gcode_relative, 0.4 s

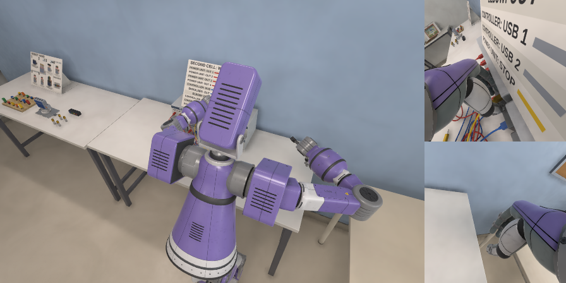R 467 -307 192, 7 6 -100, 78 -62 2, 23, tips 15 28 124, 24 65 125, 7 66 125, -10 41 66. L 607 411 125, 10 1 -99, -5 -100 -1, 25, tips 15 -26 125, 23 -67 126, 6 -67 125, -10 -41 64. Base. Camera -445 -245 1113, 64 34 -69, 44 -90 -3

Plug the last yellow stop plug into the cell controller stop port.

T1 G91 G1 X-29.5 Y2.4 Z-27.4 A0.4 B-0.2 C3.6 S22.7
T2 G91 G1 X-26.8 Y-5.7 Z29.0 A0.0 B0.0 C-4.8 S25.4
T2 M100 (ring) 0.0 1.1 1.3
